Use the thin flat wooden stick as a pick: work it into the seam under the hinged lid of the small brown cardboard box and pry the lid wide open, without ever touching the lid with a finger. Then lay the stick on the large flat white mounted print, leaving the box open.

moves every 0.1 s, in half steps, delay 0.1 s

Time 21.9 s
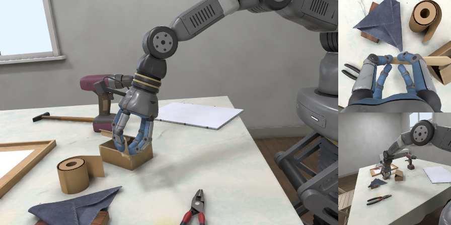C516 R473556385460590481543536583021t500486622i517500622m500520622r482500622e558482415

R510516488500486500500
R510524492500490500500
R510524502
R514516516
R520502526
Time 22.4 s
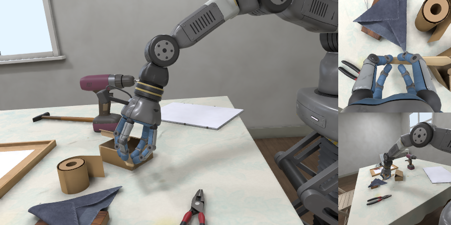C516 R475561383462590479538536585021t500486622i517500622m500520622r482500622e557484415

R518480530
R514462530
R506456532
R499454536
R501458542
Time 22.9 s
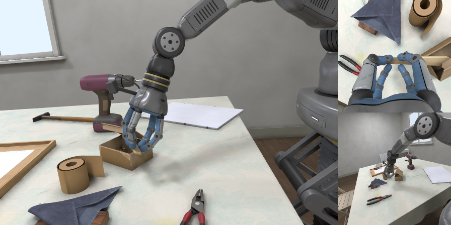C516 R478555390462590479537536585021t500486622i517500622m500520622r482500622e560475419

R509464546
R519476548
R527486548
R531498546
R533508544
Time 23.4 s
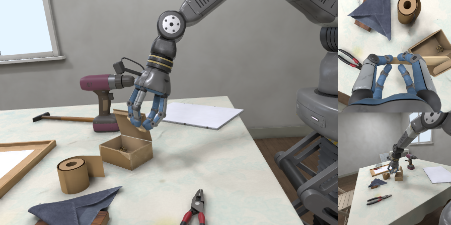C516 R481548402461590479537536585021t500486622i517500622m500520622r482500622e564467425

R533518542
R529524538
R524526532
R520526526
R512516514
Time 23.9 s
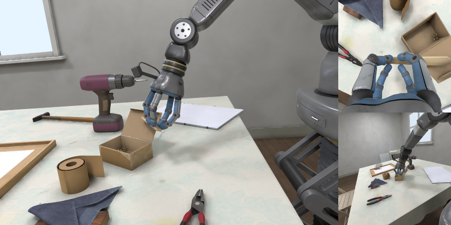C516 R489554413461590479537536585021t500486622i517500622m500520622r482500622e567463430

hold
hold
hold
R498474496
R494450494500500498500
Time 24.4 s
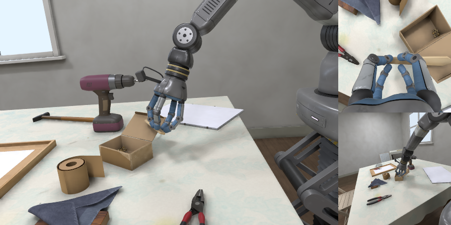C516 R490556414462590479538536585021t500486622i517500622m500520622r482500622e567464431

R502434508502500494500
R514434532506498490500
R525462564506498488500
R531498588506500488500
R535518600506500488500
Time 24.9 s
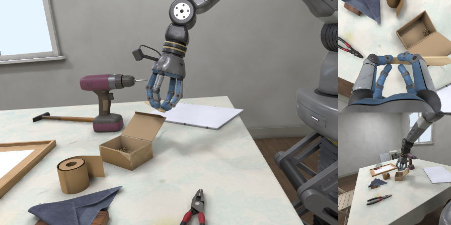C516 R492543421468593482539531587021t500486622i517500622m500520622r482500622e572459433

R537522601506500488500
R539522601508500490500
R537524601508500490500
R537524601506500488500
R537524601506500488500
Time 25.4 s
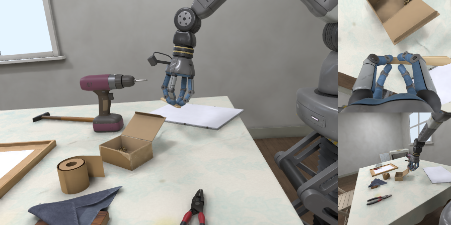C516 R502549448477597488542521588021t500486622i517500622m500520622r482500622e572459444

R535522600508500490500
R535522598508498488500
R537522599506498488500
R537524601506500490500
R537524601508500490500
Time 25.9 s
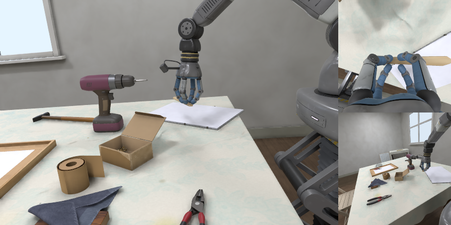C516 R512556475489599493543511590021t500486622i517500622m500520622r482500622e571463456

R535526596508500488500
R531534584506500490500
R525546572506500492500
R515558542
R508564516
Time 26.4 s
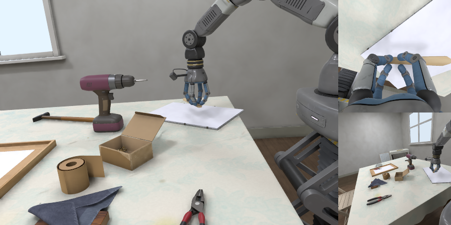C516 R521566500498600498544503590021t500486622i517500622m500520622r482500622e570473468

R504552502
R502534498
R500514498
hold
R502498500
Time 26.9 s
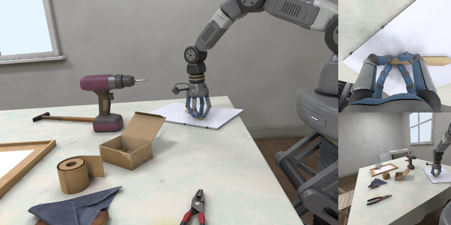C516 R522578502499600499544502590021t500486622i517500622m500520622r482500622e567480471

hold
Rm500462469
Rt500516488i472500479m500471480r528500480
Rt500494499i498500496m500496496r502500496
Rt500477502i519500501m500516501r482500501
Rt500474502i523500501m500520501r478500501
Rt500478502i524500502m500522502r477500503
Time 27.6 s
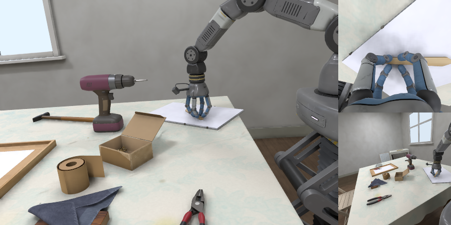C516 R522578502498600499544501590026t500481621i519500621m500521621r482500620e567480471

Rt500491501i512500501m500511501r488500501
Rt500498500i504500500r496500500
Rt500501500i499500500
Rm500499500
R500496500
hold
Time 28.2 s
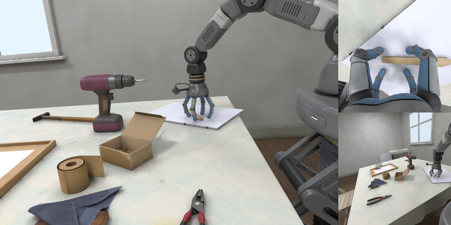C516 R522578502498600499544502590065t500461623i539500623m500539623r461500623e567480471

R502492500
R502472500
R504450498
R508432494
R514422492
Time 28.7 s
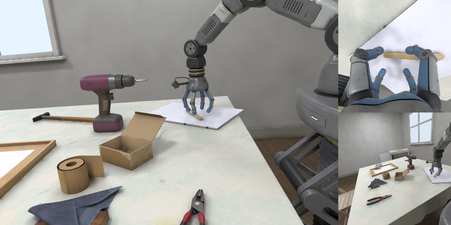C516 R523571502498600499544502590065t500461623i539500623m500539623r461500623e569476470

R520416486
R524416484
R522430486
R518446490
R510470494
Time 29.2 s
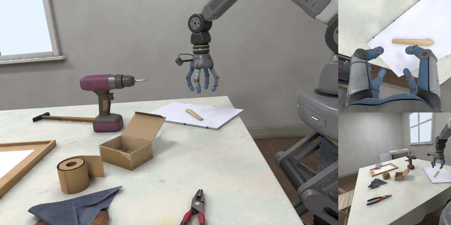C516 R528550498498600499544501590065t500461623i539500623m500539623r461500623e577463464

hold
R502498500
hold
hold
hold
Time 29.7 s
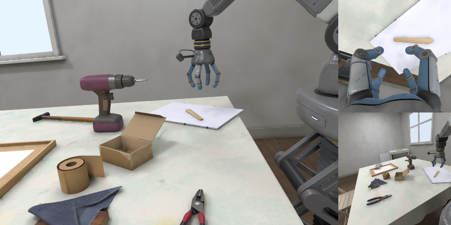C516 R528548498498600499544502590065t500461623i539500623m500539623r461500623e579460463

hold
hold
hold
hold
hold
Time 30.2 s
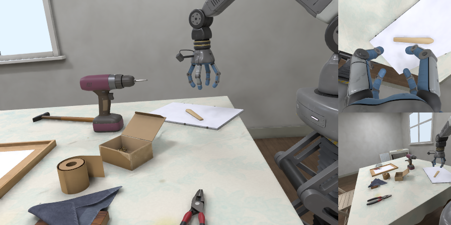C516 R528548498498600499544502590065t500461623i539500623m500539623r461500623e579461463

done
